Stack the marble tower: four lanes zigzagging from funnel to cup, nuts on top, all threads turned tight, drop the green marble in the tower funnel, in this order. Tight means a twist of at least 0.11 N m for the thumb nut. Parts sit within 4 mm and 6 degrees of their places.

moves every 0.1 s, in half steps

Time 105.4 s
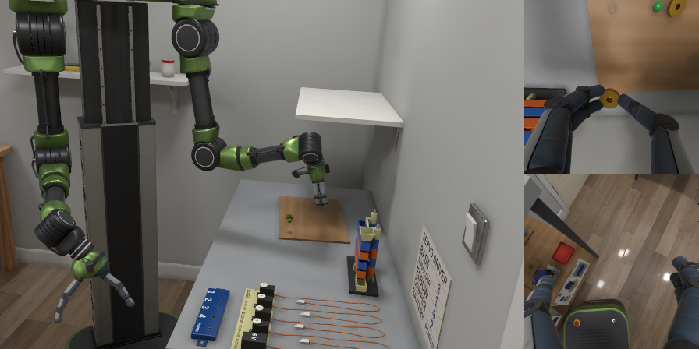C519 R403688504521587455410500456126t500412637i512587639m488587639e343620599 L559654627528596505515491598018t500517644i512482646m488482646e461620634

L555424412508516481500
L557424413507516483500
L557426413505516486500
L557428413502516489500
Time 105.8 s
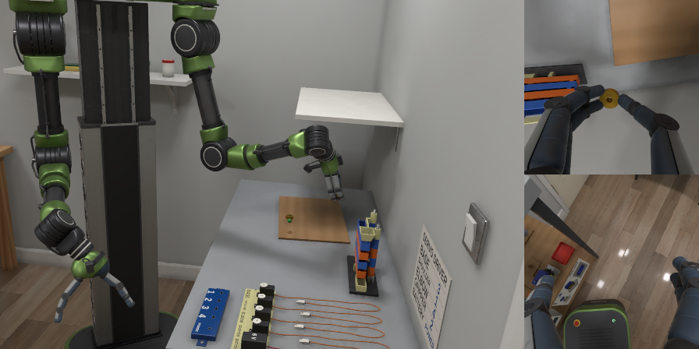C519 R403689504521587455410500456126t500412637i512587639m488587639e343620599 L570640612538592506523484596018t500517644i512482646m488482646e470617627

L558430411501514496500
L559434407499512502500
L557444398495508511500
L553456391492506519500
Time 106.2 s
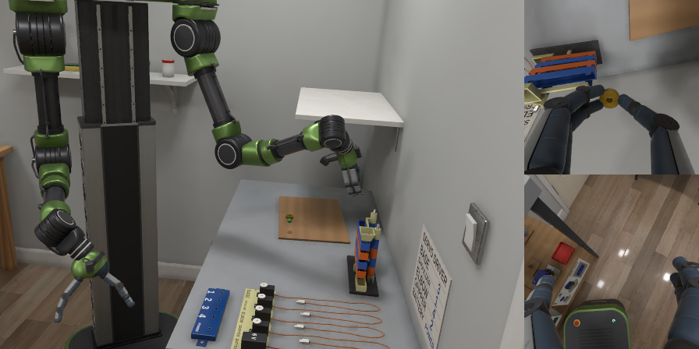C519 R403688504521587455410500456126t500412637i512587639m488587639e343620599 L580629595538592503530484594018t500517644i512482646m488482646e484610617

L544468385491502528500
L538478381489498534500
L531486376489494538500
L524492379490492539500
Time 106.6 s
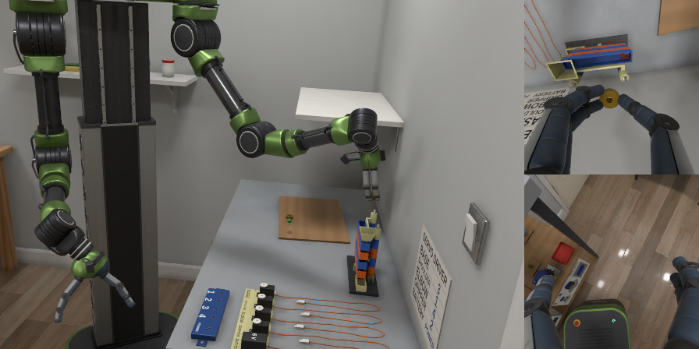C519 R403689504521587455410500456126t500412637i512587639m488587639e343620599 L588626573520598498531496595018t500517644i512482646m488482646e501595603

L518496391492490536500
L512500411493490532500
L504514445494490520500
L498528474495494511500
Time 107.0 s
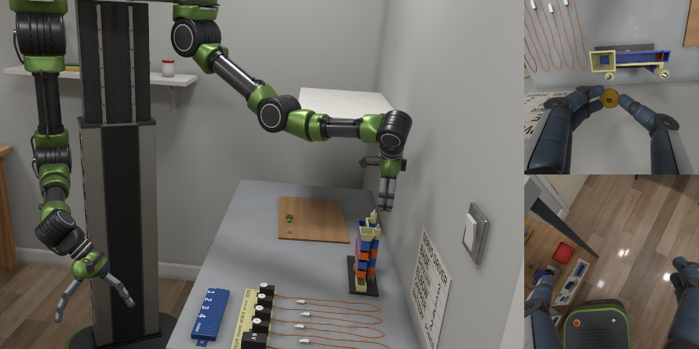C519 R403689504521587455410500456126t500412637i512587639m488587639e343620600 L591627556500600495525505597018t500517644i512482646m488482646e515571591

L495530494498496503500
L496518499
L496508502
L496504502
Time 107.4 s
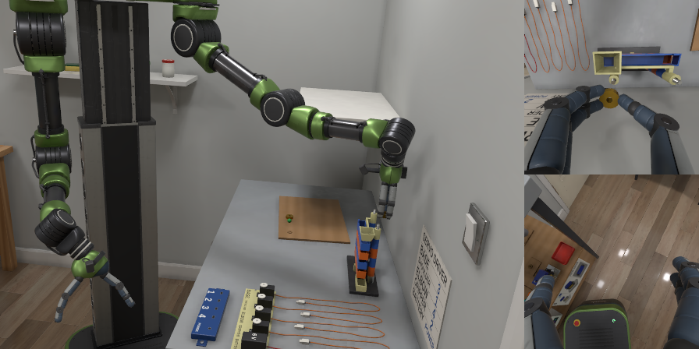C519 R403688504521587455410500456126t500412637i512587639m488587639e343620600 L590631555499600494524506597018t500517644i512482646m488482646e516569590

hold
hold
hold
hold
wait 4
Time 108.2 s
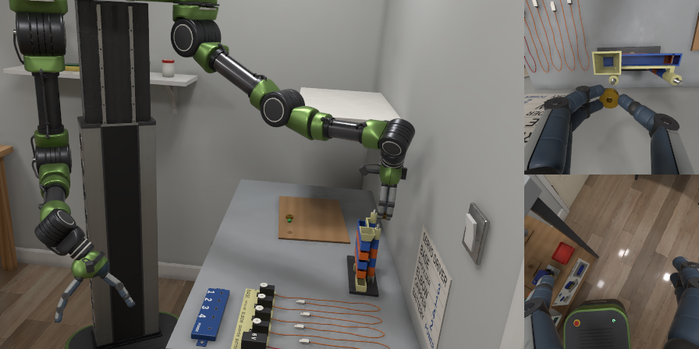C519 R403688504521587455410500456126t500412637i512587639m488587639e343620600 L591632555499600494524506597018t500517644i512482646m488482646e516569591

L484510506
L476522510
L476528510
L486522507
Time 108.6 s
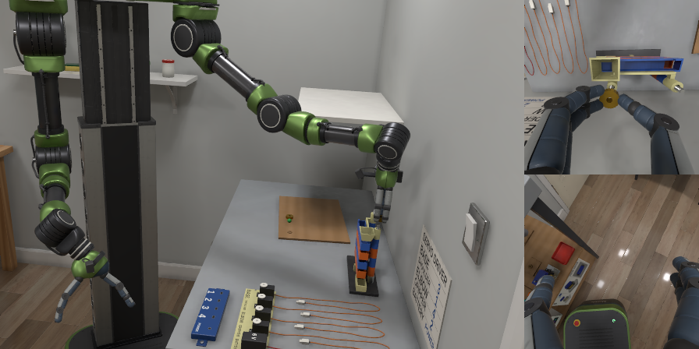C519 R403688504521587455410500456126t500412637i512587639m488587639e343620600 L588635556499600494524506597018t500517644i512482646m488482646e513574592

L492516504
L494512501
L497506501
hold
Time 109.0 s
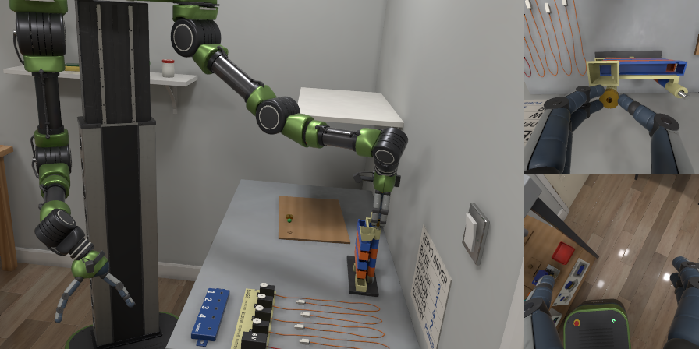C519 R403689504521587455410500456126t500412637i512587639m488587639e343620600 L587638556499600494524506597018t500517644i512482646m488482646e513575592

hold
L496496502
hold
hold
L496500502
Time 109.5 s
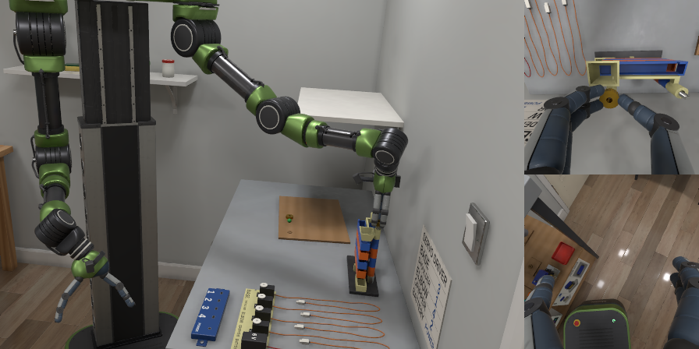C519 R403688504521587455410500456126t500412637i512587639m488587639e343620600 L587638556499600494524506597018t500517644i512482646m488482646e513575592

L496504502
L496508502
L497508501500508500500
L497504501500546500500
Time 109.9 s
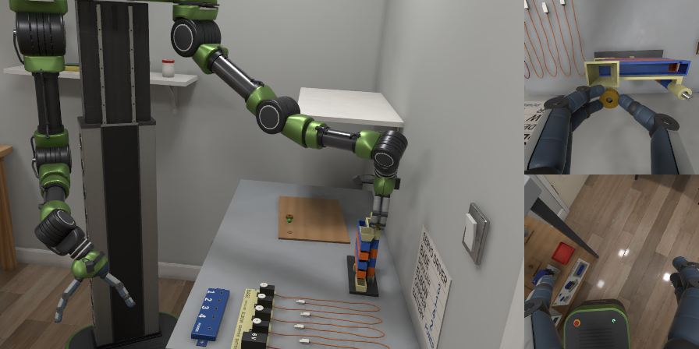C519 R403688504521587455410500456126t500412637i512587639m488587639e343620600 L588640556498600494527506596018t500517644i512482646m488482646e513574592

L498500499500592500500
L498498499500622500500
L498498499500634500500
L498498499500636500500
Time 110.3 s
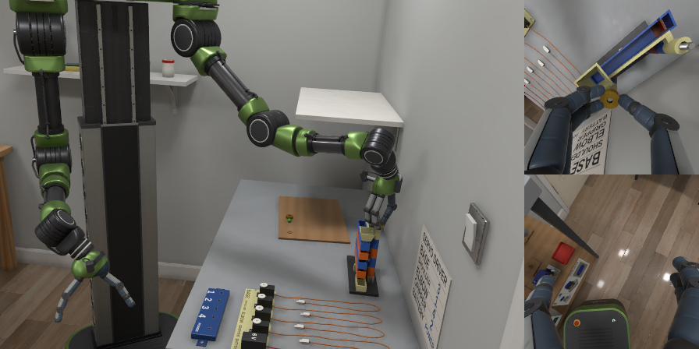C519 R403688504521587455410500456126t500412637i512587639m488587639e343620600 L588640556494600497583507555018t500517644i512483646m488482645e506586597

L498498499498638499500
L497500498498638499500
L497498498497630498500
L497498498498590496500
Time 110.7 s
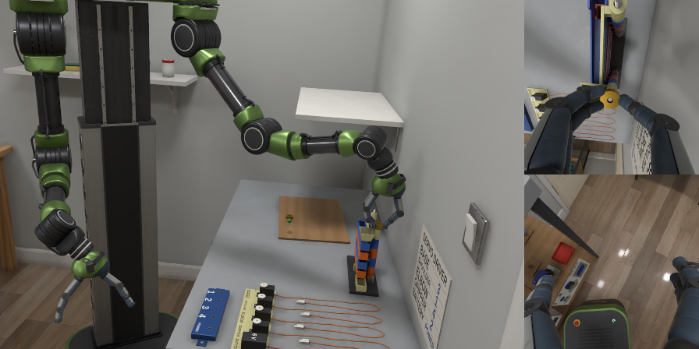C519 R403688504521587455410500456126t500412637i512587639m488587639e343620600 L588640555493600502597507478018t500518644i512483646m488483645e502594603

L497498501497546498500
hold
hold
hold
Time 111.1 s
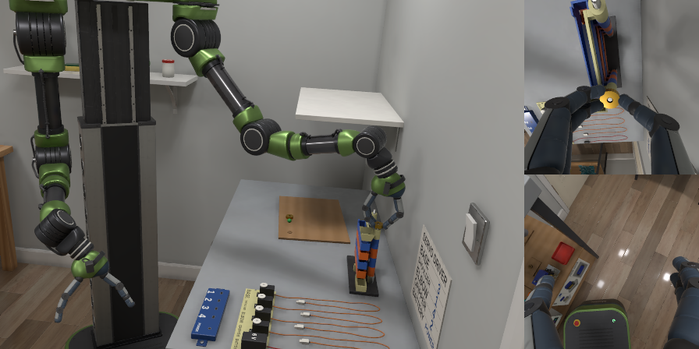C519 R403689504521587455410500456126t500412637i512587639m488587639e343620600 L588640555494600502594506466018t500518644i512483646m488483645e502595605

L497498501500496500500t500492497i500505498m500506498
L496498502500492500500t500497499i500502499m500502499
L496498502500486500500t500501500i500499500m500499500
L496498502500474500500t500502500i500498500m500498500
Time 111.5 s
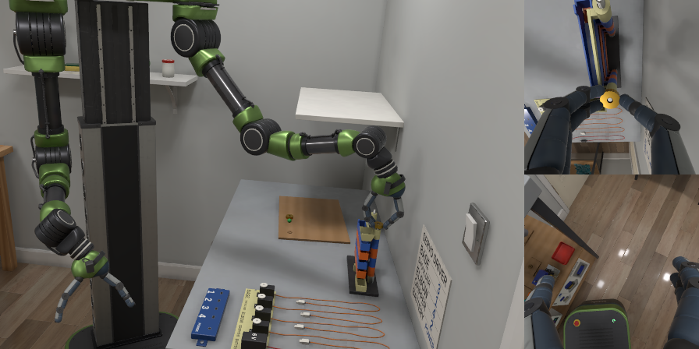C519 R403688504521587455410500456126t500412637i512587639m488587639e343620600 L588640555494600501596506472021t500519645i512482646m488481646e502595605

L496498502502438501500t500503500i500497500m500497500
L495498504502398501500
L497496505502372501500i500498500
L497494505500360500500
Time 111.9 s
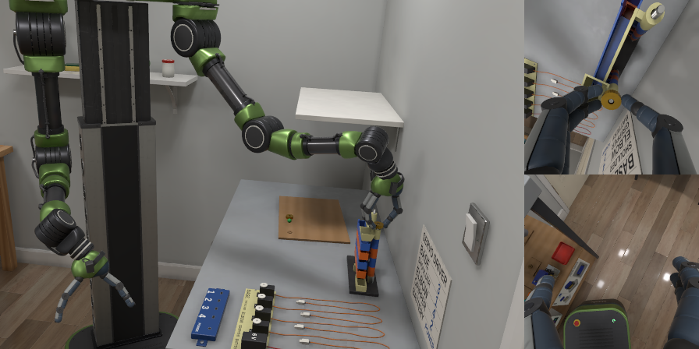C519 R403688504521587455410500456126t500412637i512587639m488587639e343620600 L588640556492600497595508532026t500522645i512479646m488479646e503592601

L498494503500358500500t500501500
L497494505500358500500i500499500
L495494504502358501500
L493494503503366499500t500501501i500499501m500499501
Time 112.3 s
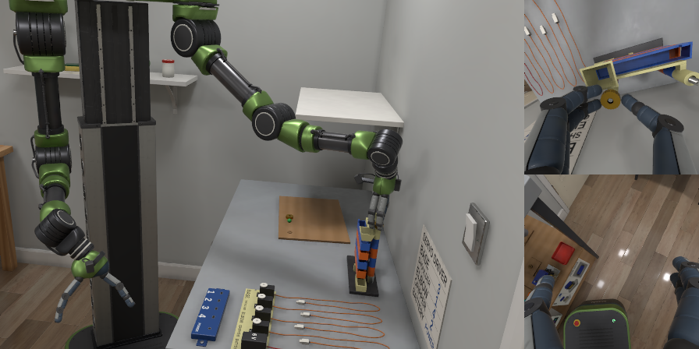C519 R403688504521587455410500456126t500412637i512587639m488587639e343620600 L587640556497600491537509593027t500523645i512478646m488479646e510580594

L495494504503406499500t500502501i500499501m500498501
L495494504503452499500i500499501
Li500499500
hold
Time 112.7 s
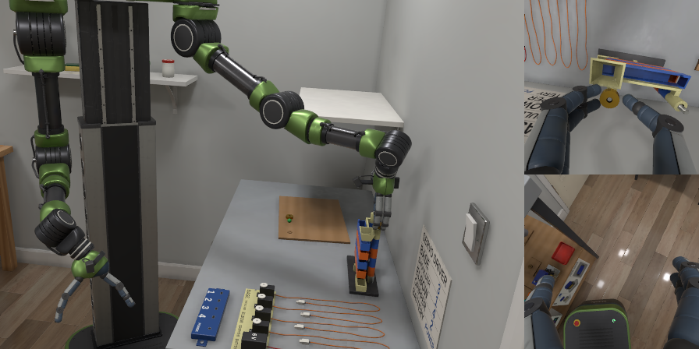C519 R403688504521587455410500456126t500412637i512587639m488587639e343620600 L587640556500600492506508600030t500524646i512477647m488477647e515570591

hold
L498498503498504499500t500496500i500504500m500504500
L499498502498506499500t500488500i500512500m500512500
L498498503498506499500
